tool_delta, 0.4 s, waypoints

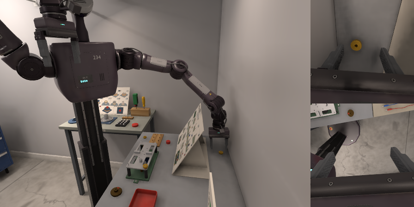R -298 16 561, 0 100 0, -29 0 -96, 110. L 353 572 889, 6 100 -1, -97 6 23, 71. Base. Camera 622, -2 30 95, 100 5 0

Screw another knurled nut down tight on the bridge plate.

R500500500500500500500 L498504531500500499500 B500500500
